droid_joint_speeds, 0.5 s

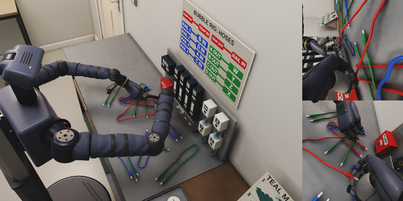R joints 79 38 -84 77 97 -66 -14, 591 -157 60, -27 -8 -96, 58 78 -23, 0, tips 18 36 106, 19 56 107, 7 45 63, -10 43 56, -22 42 51. L joints 64 30 -76 86 77 -32 -72, 644 7 49, 71 -16 -68, 23 97 0, 0, tips 16 -36 124, 16 -58 125, 7 -45 63, -10 -43 56, -22 -41 51. Torso joints 674. Base. Camera -78 -871 1157, 47 53 -71, 75 -66 0

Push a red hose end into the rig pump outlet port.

[0.06, -0.08, -0.03, -0.15, 0.03, -0.08, -0.06, 1.00, 0.000, 0.000, 0.000, 0.000, 0.000, 0.000, 0.000, 0.000, 0.000, 0.000, 0.000, 0.000, 0.000, 0.000, 0.000, 0.07, -0.44, 0.21, -0.89, 0.63, -0.23, -0.94, 1.00, 0.003, -0.002, 0.000, 0.001, 0.004, -0.002, 0.000, 0.000, 0.000, 0.000, 0.000, 0.000, 0.000, 0.000, 0.000, -0.003, 0.000, 0.000, 0.000]
